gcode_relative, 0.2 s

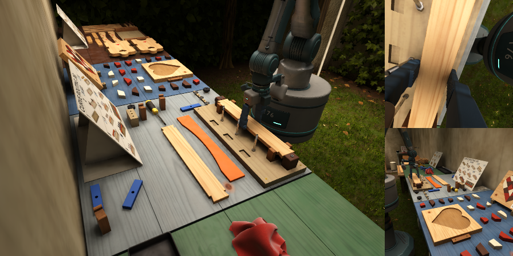R 364 10 66, -9 4 -100, -92 37 9, 59. Base. Camera 1156 344 597, -62 -53 -58, -66 75 3

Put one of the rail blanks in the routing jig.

G91 G1 X0.1 Y0.1 Z-4.6 A0.0 B0.0 C0.0 S49.4
